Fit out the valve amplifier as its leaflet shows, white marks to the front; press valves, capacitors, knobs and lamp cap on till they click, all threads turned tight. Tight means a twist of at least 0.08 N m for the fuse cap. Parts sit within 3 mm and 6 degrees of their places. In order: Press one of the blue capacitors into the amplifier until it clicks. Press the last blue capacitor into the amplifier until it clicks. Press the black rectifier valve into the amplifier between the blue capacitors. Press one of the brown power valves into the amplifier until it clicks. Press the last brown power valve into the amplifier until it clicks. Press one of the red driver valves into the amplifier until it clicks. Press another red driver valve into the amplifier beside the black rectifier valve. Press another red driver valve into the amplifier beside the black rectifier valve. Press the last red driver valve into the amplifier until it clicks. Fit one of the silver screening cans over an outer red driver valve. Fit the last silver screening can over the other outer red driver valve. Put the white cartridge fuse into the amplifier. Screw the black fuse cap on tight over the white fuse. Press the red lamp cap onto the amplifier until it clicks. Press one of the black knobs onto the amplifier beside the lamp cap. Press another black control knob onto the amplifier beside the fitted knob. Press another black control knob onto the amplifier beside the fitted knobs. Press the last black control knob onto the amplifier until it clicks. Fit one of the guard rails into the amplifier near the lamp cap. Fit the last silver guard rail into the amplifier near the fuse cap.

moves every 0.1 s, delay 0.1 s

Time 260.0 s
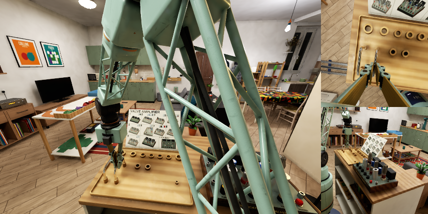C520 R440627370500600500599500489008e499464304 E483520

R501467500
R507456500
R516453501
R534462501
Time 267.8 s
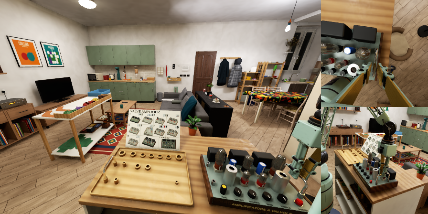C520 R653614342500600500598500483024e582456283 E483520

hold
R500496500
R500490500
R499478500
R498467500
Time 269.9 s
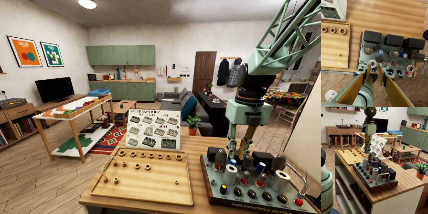C520 R578594352504600500599496485027e545449255 E483520

R445509506
R445509506500499505500
R445508506
R446508507
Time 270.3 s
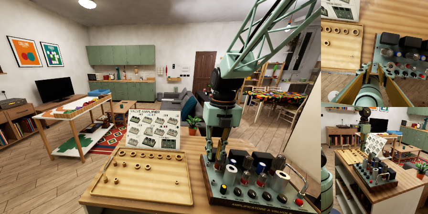C520 R558597355504600500599496485027e545449256 E483520

R445508506
R445508506
R445508506
R444509507500499504500
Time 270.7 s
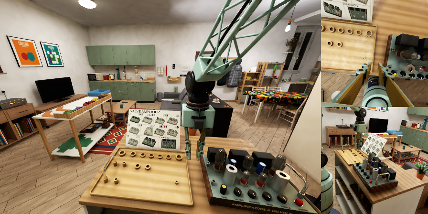C520 R535600358503600500599497485027e543449261 E483520

R442509507
R442509507
R443509507
R443508507
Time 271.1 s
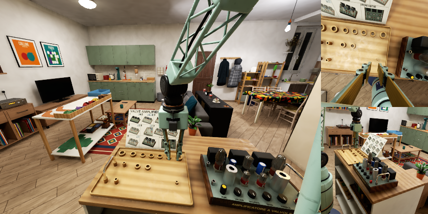C520 R511604361504600500599496486027e538450270 E483520

R443508507500499504500
R442509507
R442509506
R442509507
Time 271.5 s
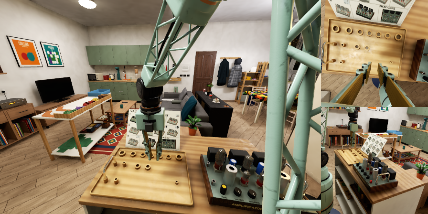C520 R487607364503600500599497487027e529452280 E483520

R443509507500499504500
R443509507
R442508506
R442509507
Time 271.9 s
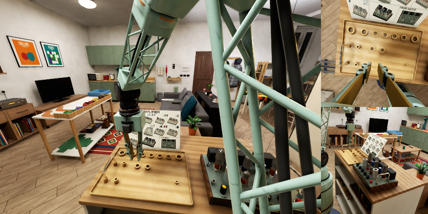C520 R463610367503600500599497488027e517456290 E483520

R442509507
R443509507500499503500
R448509506
R456509506
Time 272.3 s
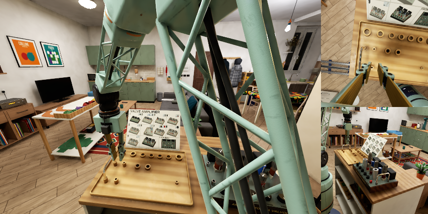C520 R436614371502600500599498489027e499463300 E483520

R470510504
R484511502
R495509501
R499505500
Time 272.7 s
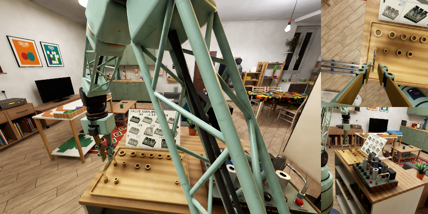C520 R426617372502600499599498489027e493466303 E483520

hold
hold
hold
R499504500
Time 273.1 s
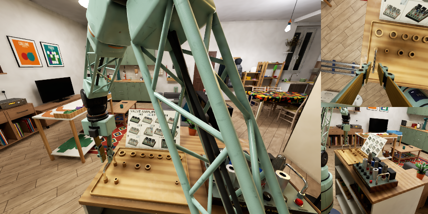C520 R426618372500600500599500489027e493466304 E483520

R499508500
R499516500
R500519500
R500517500
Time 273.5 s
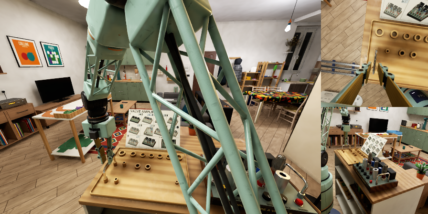C520 R425623372500600500599500489027e491467306 E483520

R500510500
R500505500
hold
hold
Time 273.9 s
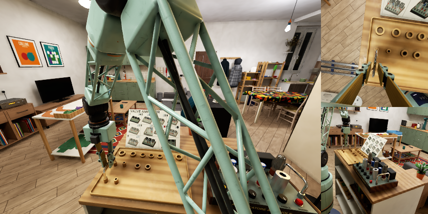C520 R425627372500600500599500489027e490468307 E483520

R500500500500500500473
hold
hold
hold
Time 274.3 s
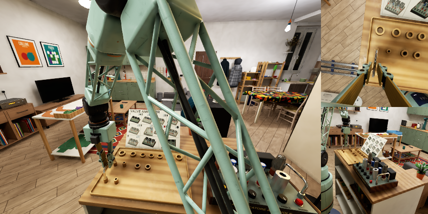C520 R425627372500600500599500489009e490468307 E483520

hold
hold
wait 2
R500495500
R500489500
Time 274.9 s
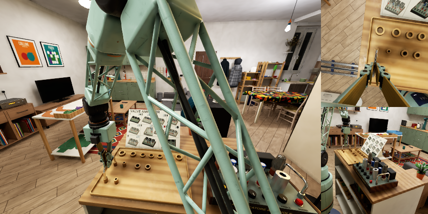C520 R425627372500600500599500489008e490468307 E483520

R500478500
R502470500
R509462499
R520462498
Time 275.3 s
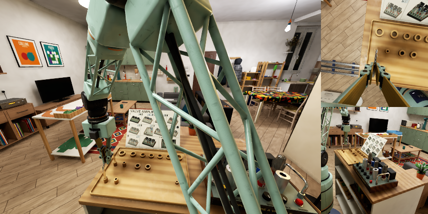C520 R426617372500600500599500489008e496464302 E483520

R536474496
R549489496
R554498495499501499500
R555498495
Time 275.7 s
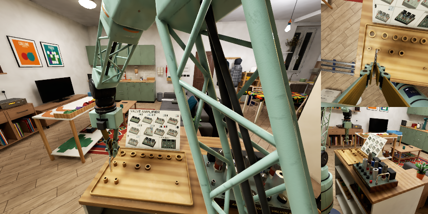C520 R439608370499600500599501489008e506459296 E483520

R555498495500501498500
R555498495
R555498495500501497500
R555498495
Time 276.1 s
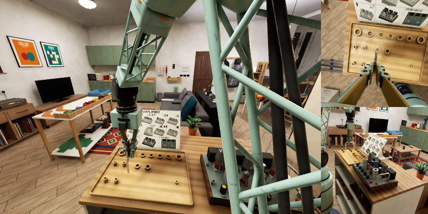C520 R462607368497600500599503488008e519455288 E483520

R555498495500501497500
R555499495
R555499495500501497500
R554498495
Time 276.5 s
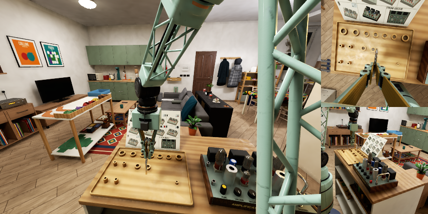C520 R488606365497600500599503487008e532451278 E483520

R555498495500501497500
R555498495
R555499494
R555498494500501496500
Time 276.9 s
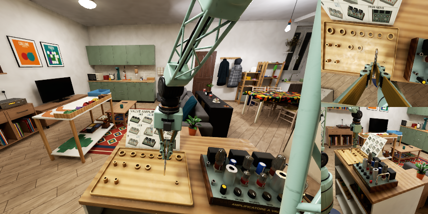C520 R508606363496600500599504485008e538450272 E483520

R555498495
R555499495
R556499495499501496500
R556499495
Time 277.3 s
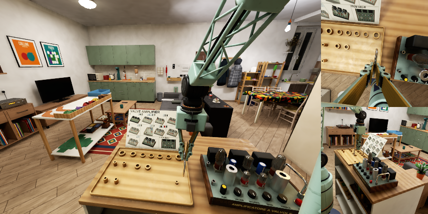C520 R531605361496600501599504485008e543449266 E483520

R554498495
R552499495
R546500495500501495500
R536502497
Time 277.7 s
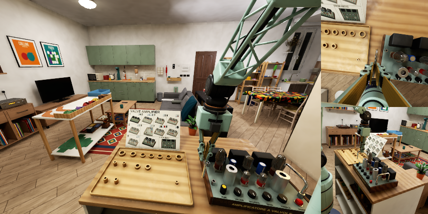C520 R554604358496600500599504484008e546449264 E483520

R521506498
R508509500499500497500
R501507500
hold
